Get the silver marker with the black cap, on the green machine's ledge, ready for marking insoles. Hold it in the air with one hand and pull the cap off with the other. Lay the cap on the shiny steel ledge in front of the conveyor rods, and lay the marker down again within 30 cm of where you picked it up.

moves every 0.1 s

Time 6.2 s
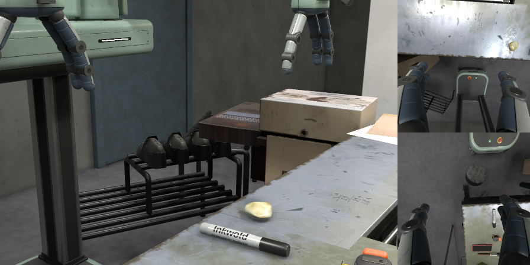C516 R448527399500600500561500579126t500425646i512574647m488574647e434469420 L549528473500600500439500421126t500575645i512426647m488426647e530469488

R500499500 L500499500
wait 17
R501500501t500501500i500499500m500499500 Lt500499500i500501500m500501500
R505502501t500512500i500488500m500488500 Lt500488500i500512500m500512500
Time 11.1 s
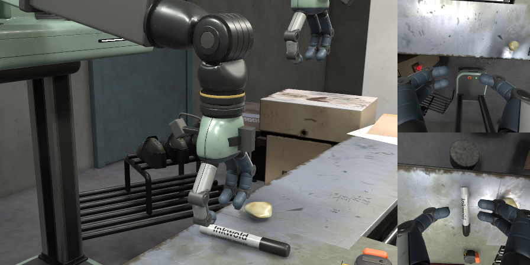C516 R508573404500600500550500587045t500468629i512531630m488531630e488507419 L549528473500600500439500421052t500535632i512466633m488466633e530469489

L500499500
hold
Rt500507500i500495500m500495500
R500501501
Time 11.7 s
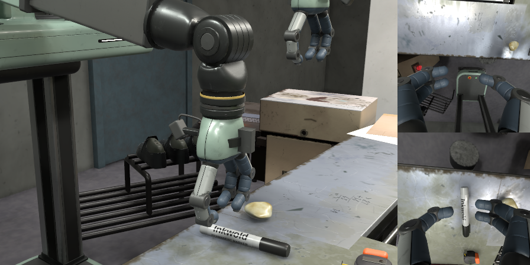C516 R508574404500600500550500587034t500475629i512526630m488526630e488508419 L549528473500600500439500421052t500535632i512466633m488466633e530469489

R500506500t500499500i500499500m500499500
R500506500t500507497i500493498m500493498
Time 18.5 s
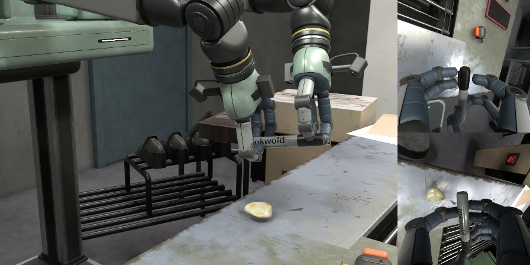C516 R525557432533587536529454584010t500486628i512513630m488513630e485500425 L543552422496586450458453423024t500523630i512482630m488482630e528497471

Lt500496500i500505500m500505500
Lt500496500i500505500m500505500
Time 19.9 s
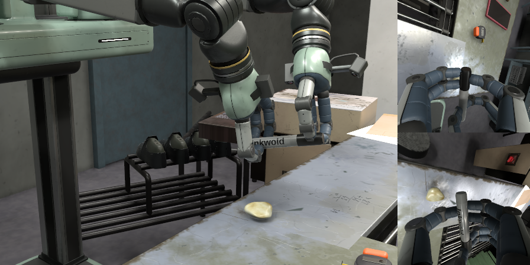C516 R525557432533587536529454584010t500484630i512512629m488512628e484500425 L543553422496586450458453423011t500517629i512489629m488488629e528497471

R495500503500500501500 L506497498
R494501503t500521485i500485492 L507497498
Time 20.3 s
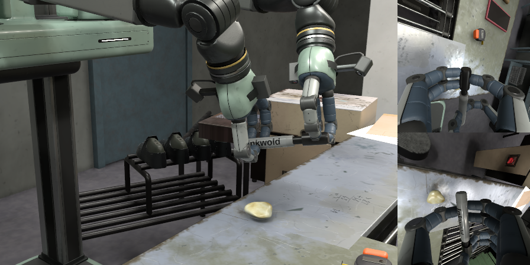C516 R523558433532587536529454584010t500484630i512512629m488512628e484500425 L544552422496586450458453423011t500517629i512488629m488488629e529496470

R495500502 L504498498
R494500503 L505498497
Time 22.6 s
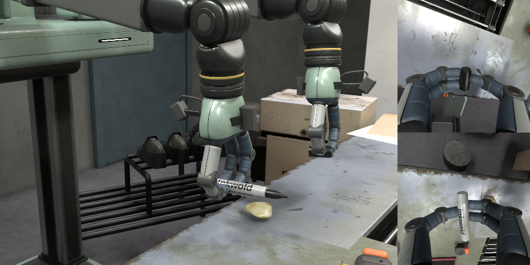C516 R510567410506600506547492588010t500485629i512513630m488513630e487503421 L552563441503598483458486410011t500517629i512488630m488488629e532501469

R495533486496501504500i500484491 L502540522
R497526494 L501537512
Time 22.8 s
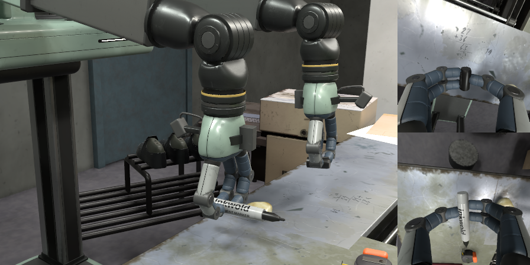C516 R508573405501600501549499587010t500486628i512513630m488513630e488508419 L552570447505600492459495409011t500517629i512488630m488488629e532506469

R499516498t500519486 L500529505
L500522502
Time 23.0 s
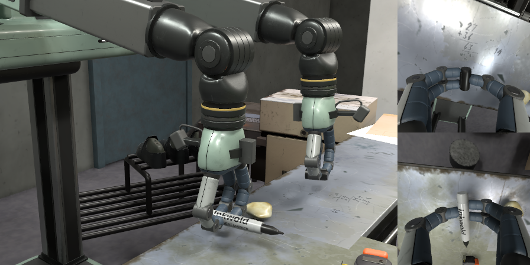C516 R508578404500600500549500587010t500486628i512513630m488513630e488511419 L553577449506600494459497409011t500517629i512488630m488488629e532511470

L500515500
L500512500
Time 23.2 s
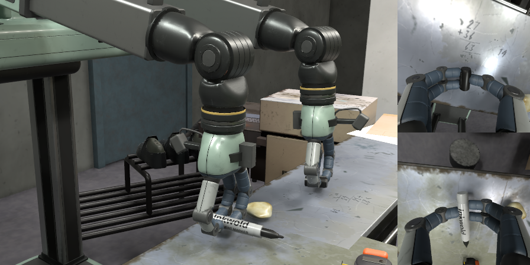C516 R508579404500600500549500587010t500486628i512513630m488513630e488512419 L553580449506600494459497409011t500517629i512488630m488488629e532513469

hold
hold
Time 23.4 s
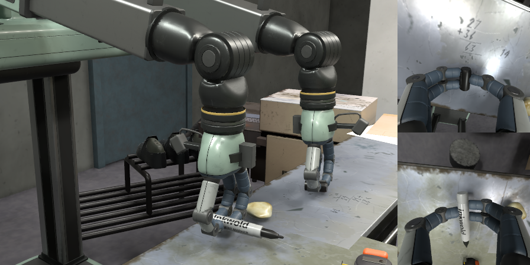C516 R508579404500600500549500587010t500486628i512513630m488513630e488512419 L553582449506600494459497409011t500517629i512488630m488488629e532515469

hold
R500501500 Lt500484490i500513493m500512494
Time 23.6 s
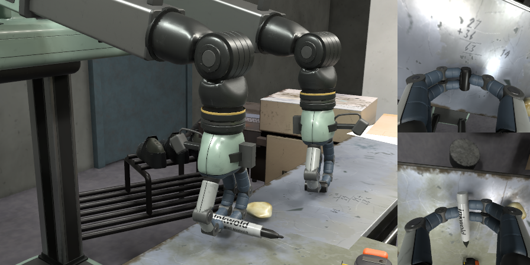C516 R508579404500600500549500587010t500486628i512513630m488513630e488512419 L553582449506600494459497409011t500517629i512488630m488488629e532515469

R500504500 Lt500494497i500505498m500505498
R500507500i500483490m500483490 Lt500501500i500499500m500499500
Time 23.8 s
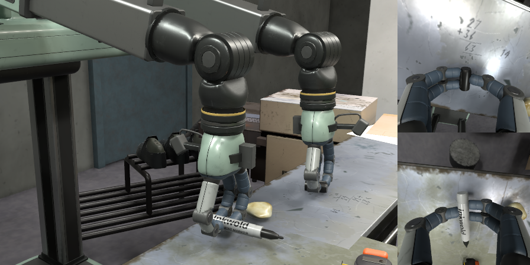C516 R508579404500600500549500587010t500486628i512513630m488513630e489513419 L553582449506600494459497409012t500517629i512488630m488488629e532515469

R500508500 Lt500503500i500497500m500497500
R500508500 Lt500504499i500495500m500495501
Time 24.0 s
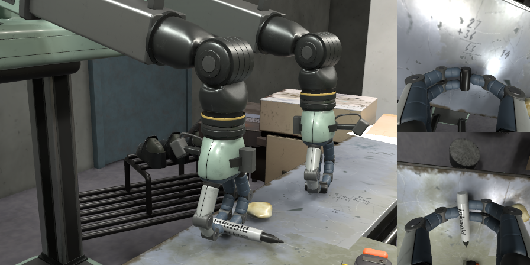C516 R508581404500600500549500587010t500486628i512513630m488513630e489514419 L553582449506600494459497409015t500519630i512487630m488487629e532515469

R500508500 Lt500514499i500483500m500483501
Lt500514500m500483501
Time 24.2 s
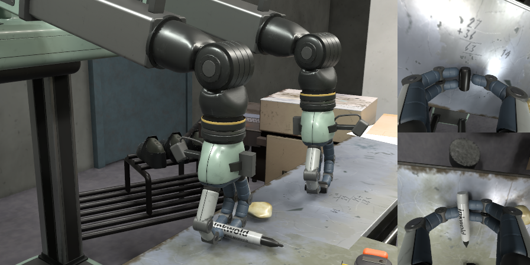C516 R508582404500600500549500587010t500486628i512513630m488513630e489515419 L553582449506600494459497409026t500524629i512481630m488482630e532515469

Lt500507500i500490500m500489500
hold
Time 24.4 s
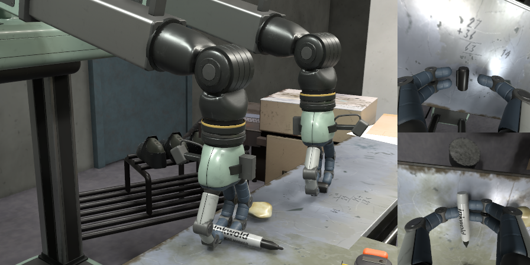C516 R508583404500600500549500587010t500486628i512513630m488513630e489516419 L553582449506600494459497409044t500532629i512472630m488471630e532515469

R499500501t500518487
Lt500499500
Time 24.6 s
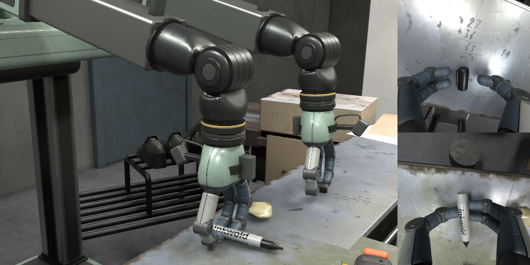C516 R508583404500600500549500587010t500486628i512513630m488513630e489516419 L553582449506600494459497409043t500531629i512471630m488471630e532515469

hold
hold
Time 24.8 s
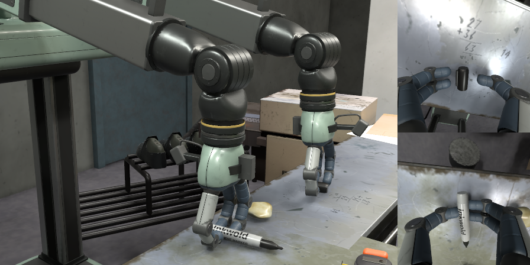C516 R508583404500600500549500587010t500486628i512513630m488513630e488516419 L553582449506600494459497409043t500531629i512471630m488471630e532515469

Rt500514491i500487493m500487493 L499493500
Rt500505497i500495498m500495498 L499485500
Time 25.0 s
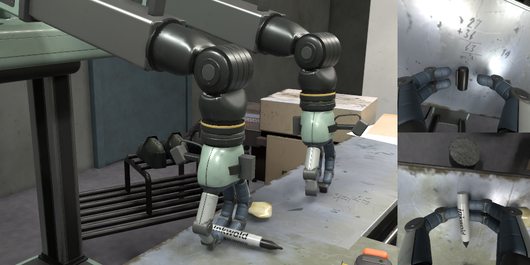C516 R508583404500600500549500587010t500486628i512513630m488513630e488516419 L553582449506600494459497409043t500531629i512471630m488471630e532515469

Rt500499500i500501500m500501500 L499472500
Rt500498500i500503500m500503500 L499460501
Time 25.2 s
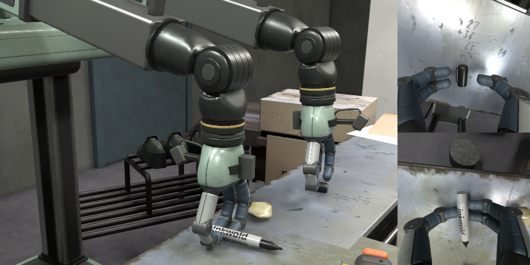C516 R508583404500600500549500587012t500484628i512513630m488514630e488516419 L553578449506600494459497409043t500531629i512471630m488471630e532512469

Rt500496499i500505500m500505500 L496449504
Rt500485500i500516500m500516500 L492442508
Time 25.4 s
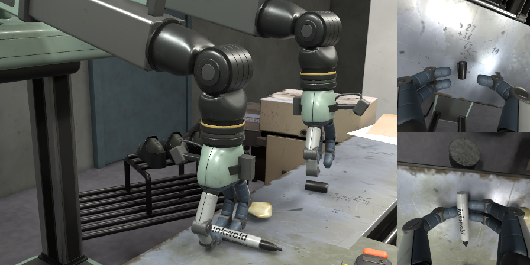C516 R508583404500600500549500587016t500482628i512515630m488516630e488516419 L552571449506600494459497409043t500531629i512471630m488471630e531506470

Rt500484501i500518500m500518500 L486444512
R500498500t500491501i500517500m500517500 L483450514
